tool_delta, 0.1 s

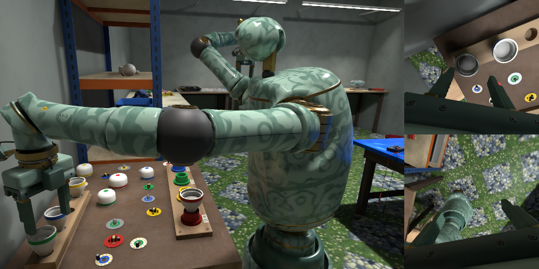R 218 75 1313, 0 100 -1, 65 1 76, 110. L -306 307 449, 0 100 1, 40 -1 92, 64. Base. Camera 411, 0 27 96, 100 -2 0

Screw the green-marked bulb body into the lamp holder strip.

R500500500 L511488504501500490500 B500500500
